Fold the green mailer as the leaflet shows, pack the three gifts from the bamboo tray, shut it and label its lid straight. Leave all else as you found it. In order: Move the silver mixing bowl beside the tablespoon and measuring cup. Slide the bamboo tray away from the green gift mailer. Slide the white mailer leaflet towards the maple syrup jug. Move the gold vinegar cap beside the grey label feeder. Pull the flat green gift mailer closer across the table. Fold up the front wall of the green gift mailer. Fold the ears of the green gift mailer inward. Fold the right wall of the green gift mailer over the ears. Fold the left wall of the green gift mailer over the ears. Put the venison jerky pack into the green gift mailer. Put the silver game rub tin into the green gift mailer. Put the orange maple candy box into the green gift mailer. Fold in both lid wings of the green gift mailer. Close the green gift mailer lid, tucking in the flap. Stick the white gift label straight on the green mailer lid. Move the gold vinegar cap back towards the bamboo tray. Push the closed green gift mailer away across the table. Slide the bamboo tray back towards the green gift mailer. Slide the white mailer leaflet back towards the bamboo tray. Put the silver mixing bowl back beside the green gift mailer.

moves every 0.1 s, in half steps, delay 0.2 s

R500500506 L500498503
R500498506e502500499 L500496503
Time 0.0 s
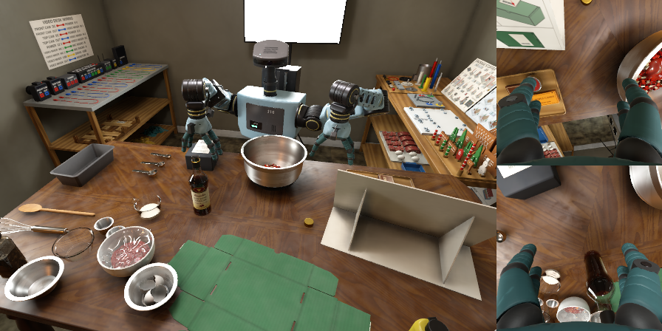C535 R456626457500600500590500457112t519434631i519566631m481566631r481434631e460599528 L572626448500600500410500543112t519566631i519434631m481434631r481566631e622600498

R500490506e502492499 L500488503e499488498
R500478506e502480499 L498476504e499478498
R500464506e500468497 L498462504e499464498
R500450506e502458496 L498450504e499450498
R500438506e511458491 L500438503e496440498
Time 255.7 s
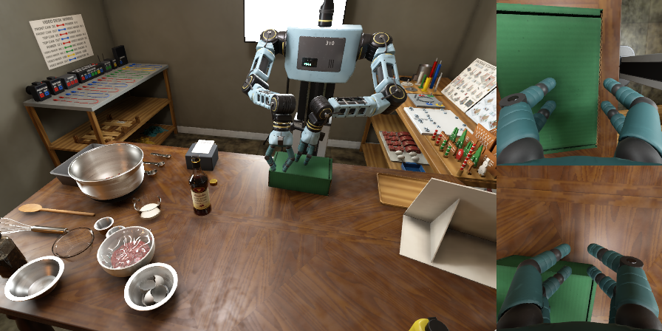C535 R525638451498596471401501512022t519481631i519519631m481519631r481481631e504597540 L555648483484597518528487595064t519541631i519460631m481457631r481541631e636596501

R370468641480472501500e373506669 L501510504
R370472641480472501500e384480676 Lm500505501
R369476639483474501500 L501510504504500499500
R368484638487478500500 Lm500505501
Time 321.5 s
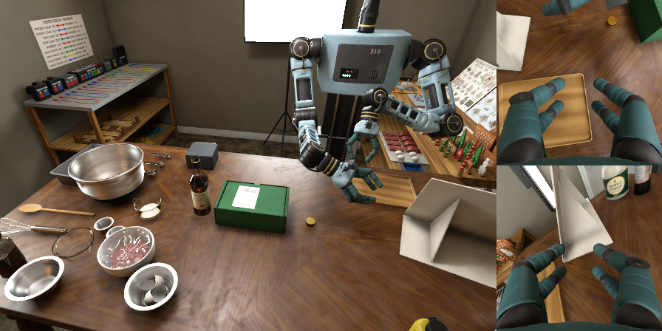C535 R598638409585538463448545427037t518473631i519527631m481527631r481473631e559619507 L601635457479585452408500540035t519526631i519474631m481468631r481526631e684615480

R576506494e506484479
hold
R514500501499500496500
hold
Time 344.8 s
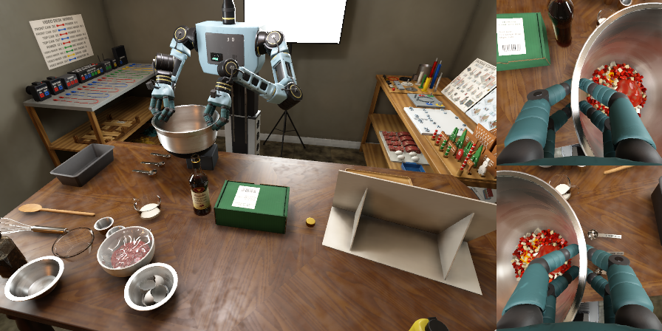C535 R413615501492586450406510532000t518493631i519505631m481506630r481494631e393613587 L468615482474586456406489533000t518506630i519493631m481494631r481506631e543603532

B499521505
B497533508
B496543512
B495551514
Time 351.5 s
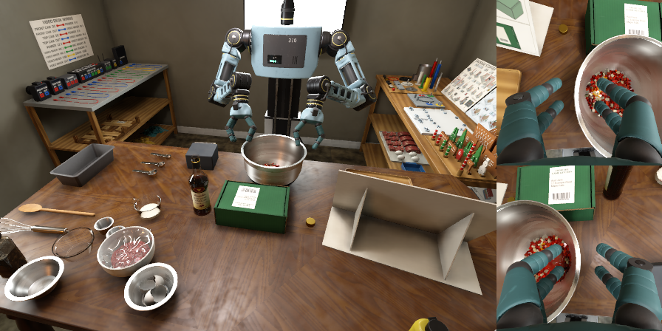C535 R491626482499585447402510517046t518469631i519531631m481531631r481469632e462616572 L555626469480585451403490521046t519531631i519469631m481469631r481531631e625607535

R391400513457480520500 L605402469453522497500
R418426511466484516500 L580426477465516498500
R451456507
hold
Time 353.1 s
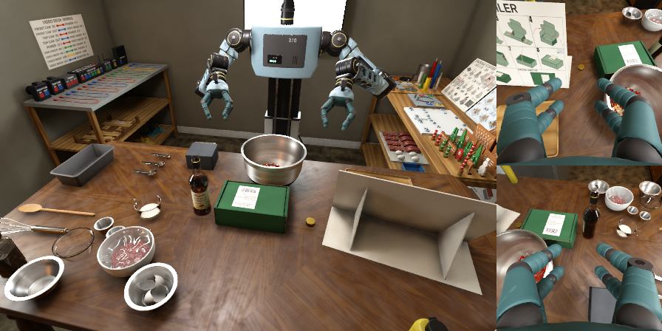C535 R469604483499567426400500502046t518469631i519531631m481531631r481469632e446612581 L575604462473567431407499536046t519531631i519469631m481469631r481531631e646597543

hold
hold
hold
hold
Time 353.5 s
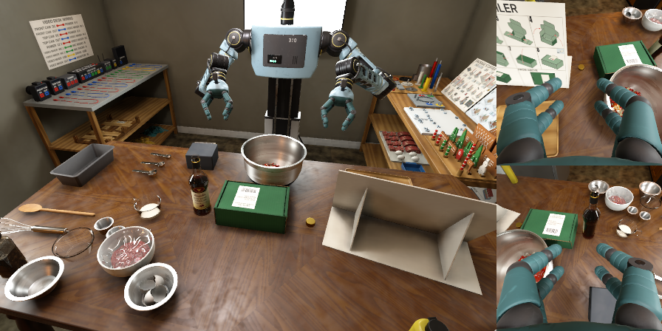C535 R469604483499567426400500502046t518469631i519531631m481531631r481469632e446612581 L575604462473567431407499536046t519531631i519469631m481469631r481531631e646597543

done
